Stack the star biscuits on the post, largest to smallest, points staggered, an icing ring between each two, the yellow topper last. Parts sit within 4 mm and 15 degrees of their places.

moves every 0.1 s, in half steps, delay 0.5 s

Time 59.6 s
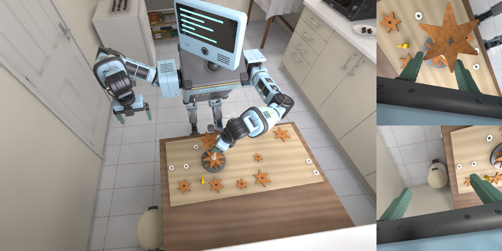C555 R434660368500600500599500515110e398625433 L526696353471594518554500584059e599666389

hold
hold
hold
L503506505
L505514508500498500500
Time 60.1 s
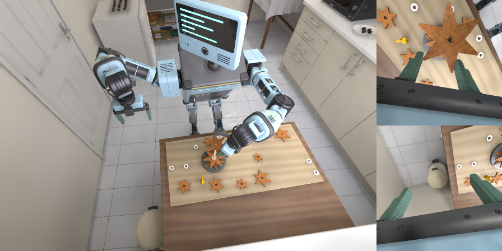C555 R434660368500600500599500515110e398625433 L531698350473594521561500579059e600668389

L503514505500496500500
L501508502
L500506500
hold
L500504500
L500506500
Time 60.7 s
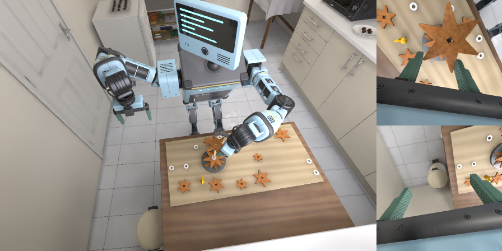C555 R434660368500600500599500515110e398625433 L532700351473594520560500580059e601669390

L498512501
L498524501
L501540502
L501556502
L499572503
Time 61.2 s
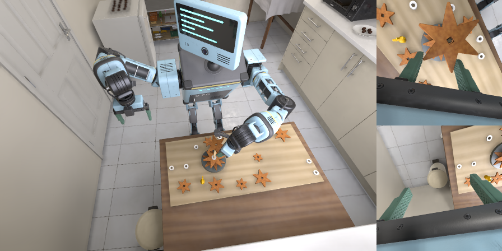C555 R434660368500600500599500515110e398625433 L532702351473594520559500580059e602670390

L499584503
L499588503
L499586503
L499572503
L499552503
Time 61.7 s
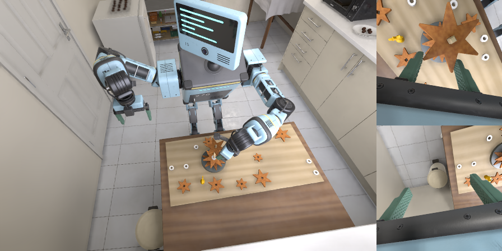C555 R434660368500600500599500515110e398625433 L532710351473594520559500580059e603675390

L499532503
L499516503
hold
hold
hold
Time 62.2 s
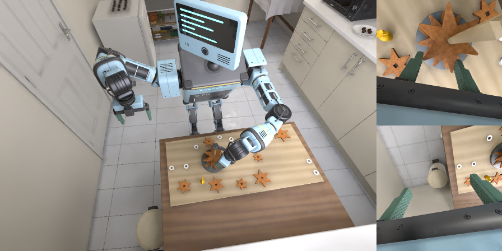C555 R434660368500600500599500515110e398625433 L532732351473594520559500581059e604686390

L499500503500502500513
hold
L500500500
hold
hold
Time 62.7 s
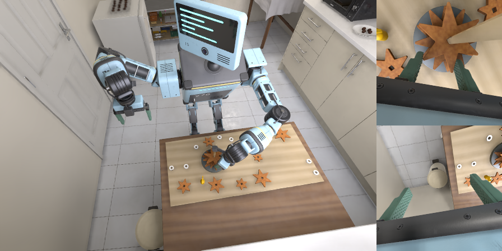C555 R434660368500600500599500515110e398625433 L532737351473594520559500581059e604689391

hold
L508494495
L519488486
L533480474
L548476467501498502500
L572480476502488503500
L592488489505480504500e573492523
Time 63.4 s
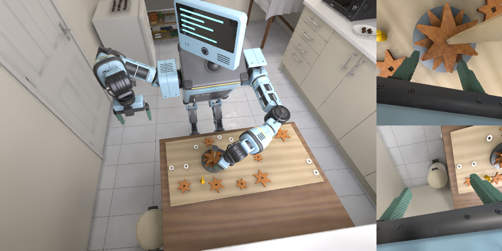C555 R434660368500600500599500515110e398625433 L532737351473594520560500580072e604689391

L603494499503476505500
L603498506503472505500
L601502510504470507500
L602504509504470507500
L602506509503470508500
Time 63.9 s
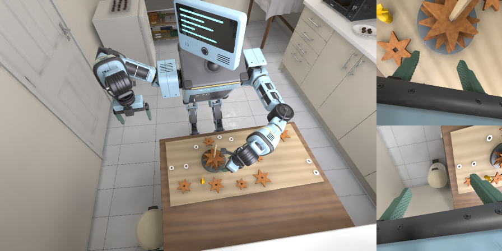C555 R434660368500600500599500515110e398625433 L543732345471594519557500582072e610686392

L603506511503470508500
L601506510503470508500
L601506510501468509470
L601508510501468509500
L602510509501468509500e548498565
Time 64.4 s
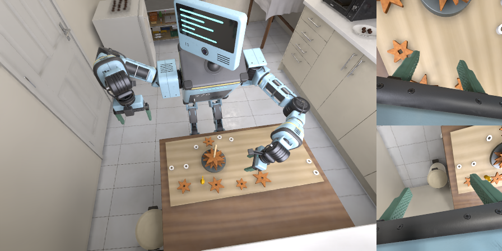C555 R434660368500600500599500515110e398625433 L572732346461591514533500594072e634687404

L602510509500468507500
L602510509500468507500
L602512509500468507500
L602512509498470508500
L602514509497470507500
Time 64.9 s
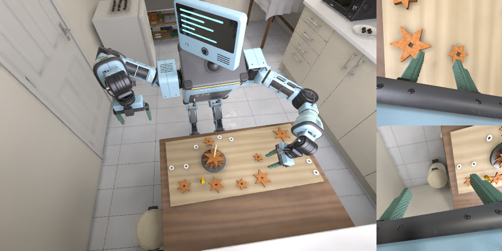C555 R434660368500600500599500515110e398625433 L600733349451587501503500600048e651690421

L602516509497470507500
L603518506497472507500
L599520507499474506500
L581518506498480504500
L560516502497486502500
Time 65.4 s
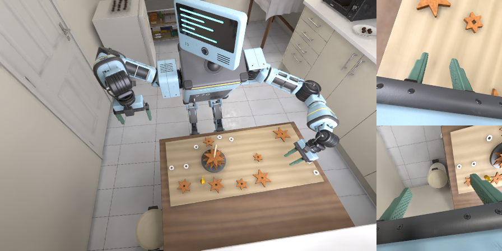C555 R434660368500600500599500515110e398625433 L629736352447583485473500596042e661690437

L539512502498490501500e502498499
L522508501500494500500
L509502499
hold
L500500500500500500500
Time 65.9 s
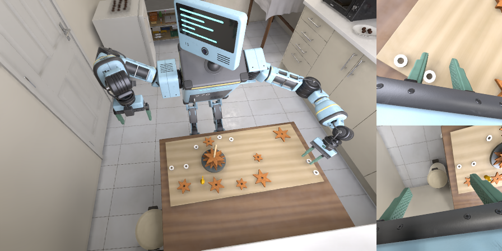C555 R434660368500600500599500515110e398625433 L655741354447580470450500587042e663691444

hold
L500502500
L499512503
L498522504
L498524504
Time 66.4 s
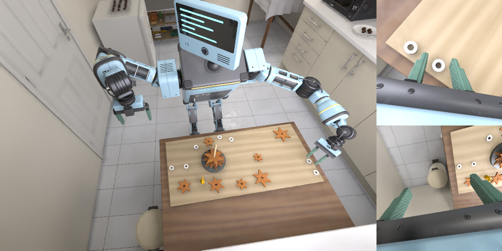C555 R434660368500600500599500515110e398625433 L661743354448579467446500584042e663691444

L499522503
L499518503
L500512500
L499506498
L500504500500500500481
hold
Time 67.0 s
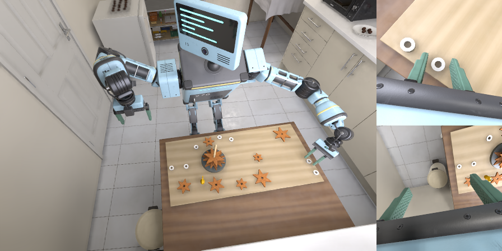C555 R434660368500600500599500515110e398625433 L661747355448579467446500584042e663692445

hold
hold
hold
hold
L496492500
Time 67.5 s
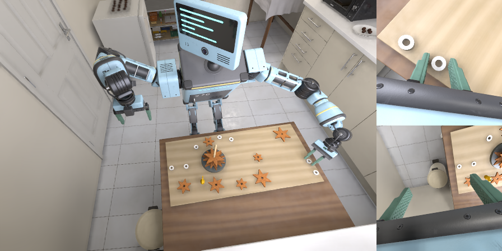C555 R434660368500600500599500515110e398625433 L661749355449579466446501584030e663693445

L488480500
L477460500
L465446501
L443436500
L426432502
L417434503
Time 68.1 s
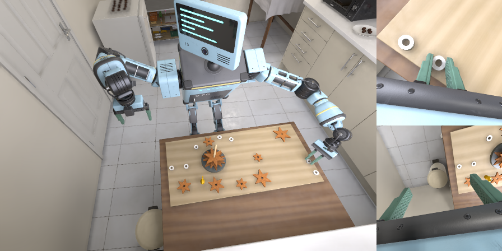C555 R434660368500600500599500515110e398625433 L661749355448579467446500584024e663693445

L414440502
L408444501
L407448502e500482493
L404452501
L402454502
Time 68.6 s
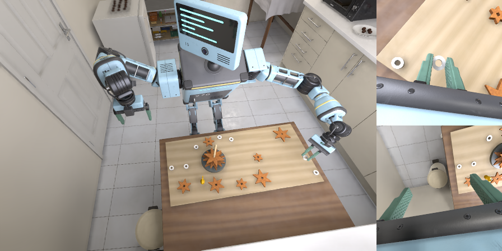C555 R434660368500600500599500515110e398625433 L648734355449579466446501584024e666688450

L402456502
L402458502
L400460502
L400464502
L400466502e479486447
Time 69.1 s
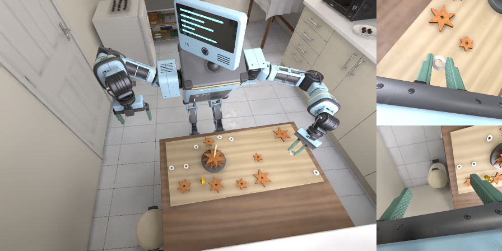C555 R434660368500600500599500515110e398625433 L622719356449579466446501584024e666683449

L400468502e475482445
L398468503
L396470504
L395476502
L395478502
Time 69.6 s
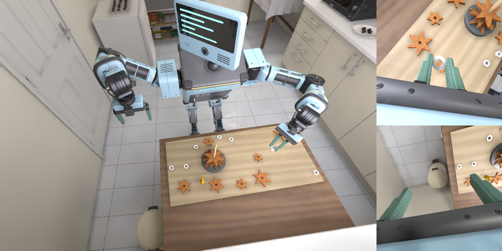C555 R434660368500600500599500515110e398626433 L592707356449579466446501584024e661681436

L395480502e441480433
L396484504e436476436
L393488503e430480438
L398494503e429486443
L411500501e432488453
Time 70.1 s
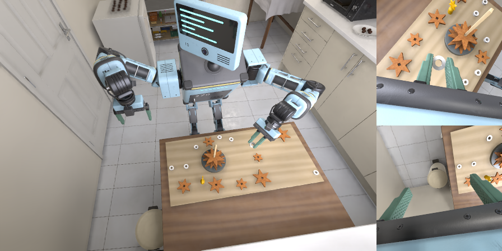C555 R434660368500600500599500515110e398625433 L563699357448579466446500584024e649677417

L428506502e445490466
L452508502e466498479
L471506502
L488508500
L497506499
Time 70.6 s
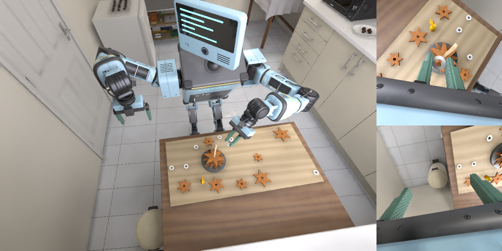C555 R434660368500600500599500515110e398625433 L534696358448579467446500584024e631672401

hold
hold
hold
L498508501
L496512500
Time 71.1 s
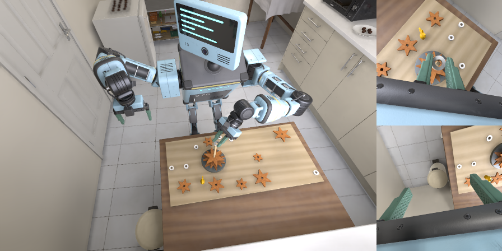C555 R434660368500600500599500515110e398625433 L525698358448579466446500584024e625672398

L497512499
L500510500
L501508502
L500508500
L500512500
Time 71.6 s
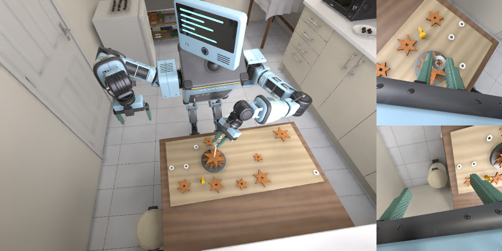C555 R434660368500600500599500515110e398625433 L524699358448579466446500584024e625673398

L500520500
L500536500
L500552500
L501570502
L500578500
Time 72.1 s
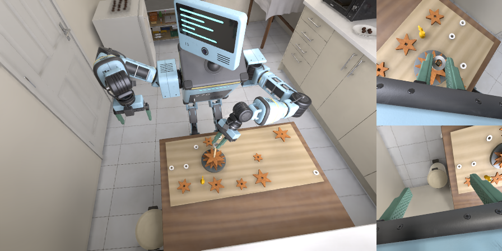C555 R434660368500600500599500515110e398625433 L524702358448579466446500584024e625674398

L500582500e500538504
L500580500e501538506
L501566502
L501550502
L500530500
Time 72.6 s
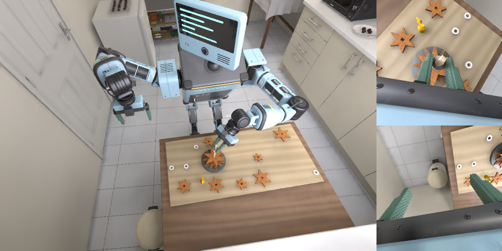C555 R434660368500600500599500515110e398625433 L524718358448579466446500584024e626684398

L500514500
hold
hold
L500500500500500500513
hold
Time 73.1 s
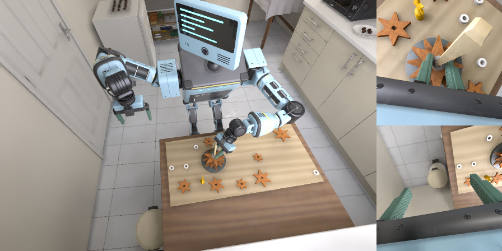C555 R434660368500600500599500515110e398625433 L525733358448579466446500584024e626691400

hold
hold
hold
hold
L508496505
L519490512
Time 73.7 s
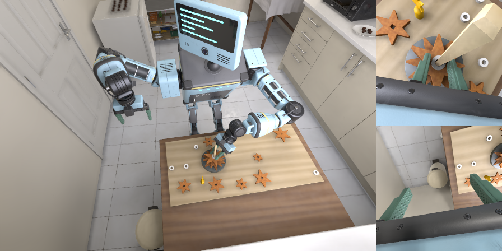C555 R434660368500600500599500515110e398625433 L524734358448579466446500584037e626692400

L534480521
L550476530502500499537
L572482533502498496500
L592488530504496495500e573480556
L603496521504494495500e570476562
L602502509506494494500e564480564
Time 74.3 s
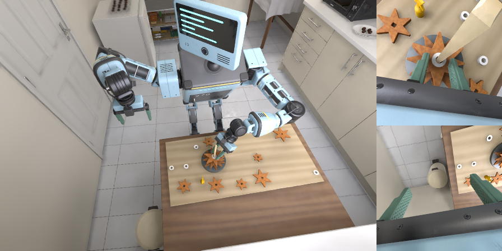C555 R434660368500600500599500515110e398625433 L527733359448579466446500584037e628692401

L606504500506494494500e556488566
L606506495505492492500e550488565
L605508498505492492500e542486563
L607510501507492493500e539490565
L605510512507492493500e537490571
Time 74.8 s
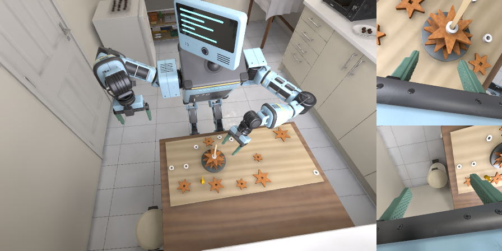C555 R434660368500600500599500515110e398625433 L548729367452581466443501582074e645687414

L601510526505492492500e532488574
L597510538505494492500
L592512549506494494500
L586512557506492494500
L581512565506492494500
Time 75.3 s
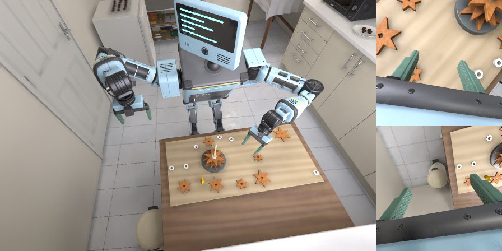C555 R434660368500600500599500515110e398625433 L580731367460586468437500578074e661683437

L579512569506494494500
L576514573506494494500
L575516574506494494500
L575516574507494496500
L577518567507494496500e488484586
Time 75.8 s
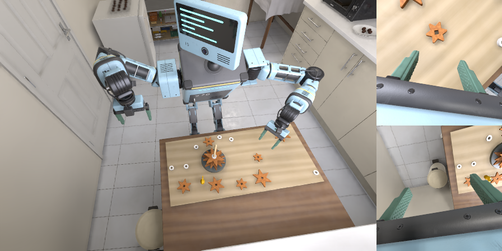C555 R434660368500600500599500515110e398625433 L604734378467589469432500573074e668681457

L576520561504496495500e483490579
L565518547504496495500e485490555
L551516532e490490532
L535512518503498498500
L520508509
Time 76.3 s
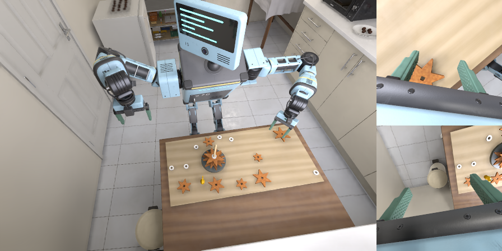C555 R434660368500600500599500515110e398625433 L625738398473592472428500569074e668676484

L508506505
hold
hold
L498512501
L497524502
